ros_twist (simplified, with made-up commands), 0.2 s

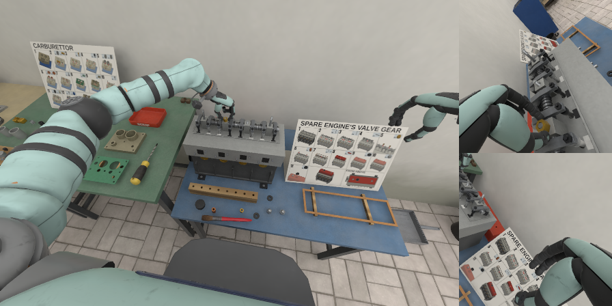R 429 -330 1167, 0 0 -100, 98 21 0, 36, tips 12 15 104, 18 64 106, 3 63 105. L 577 110 1007, -1 2 -100, -36 93 2, 6, tips 11 -27 103, 17 -53 105, 5 -36 56. Base. Head 9 51. Camera 91 10 1457, 58 10 -80, 16 -99 -1

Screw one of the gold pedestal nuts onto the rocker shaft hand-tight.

right_twist: {linear: {x: -0.003, y: 0.004, z: 0.002}, angular: {x: 0.00, y: 0.00, z: 0.00}}
right_gripper: {position: 0.036}
right_thumb: {thumb_x: 0.000, thumb_y: 0.000, thumb_z: 0.000}
right_index: {index_x: 0.000, index_y: 0.000, index_z: 0.000}
right_middle: {middle_x: 0.000, middle_y: 0.000, middle_z: 0.000}
left_twist: {linear: {x: -0.002, y: 0.000, z: 0.000}, angular: {x: 0.00, y: -0.03, z: 2.04}}
left_gripper: {position: 0.004}
left_thumb: {thumb_x: 0.000, thumb_y: 0.000, thumb_z: 0.000}
left_index: {index_x: 0.000, index_y: 0.000, index_z: 0.000}
left_middle: {middle_x: 0.000, middle_y: 0.000, middle_z: 0.000}
cmd_vel: {linear: {x: 0.000, y: 0.000}, angular: {z: 0.00}}
head: {pan: 0.00, tilt: 0.00}
